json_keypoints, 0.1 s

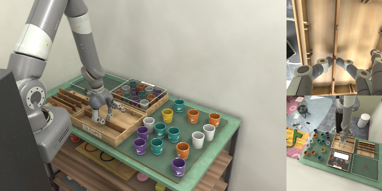R 446 -90 61, 10 -4 -99, 90 -43 10, 6, tips 0 -15 175, 30 102 174, 0 14 178, -30 102 174. Base. Camera -530 -535 835, 83 21 -52, 22 -98 -5
{"arm": {"points": [434.6, -84.6, 180.7, 434.3, -84.1, 60.0, 457.9, -95.3, 62.8], "thumb": [0.0, -15.0, 175.5], "index": [30.3, 101.7, 174.0], "middle": [0.0, 14.5, 177.6], "ring": [-30.3, 101.6, 174.0]}, "base": [0.0, 0.0, 0.000]}

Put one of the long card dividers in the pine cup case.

{"arm": {"points": [434.7, -84.5, 181.2, 432.9, -83.4, 60.3, 459.6, -96.0, 63.4], "thumb": [0.0, -18.1, 175.5], "index": [30.3, 112.0, 167.3], "middle": [0.0, 14.9, 177.6], "ring": [-30.3, 112.0, 167.3]}}
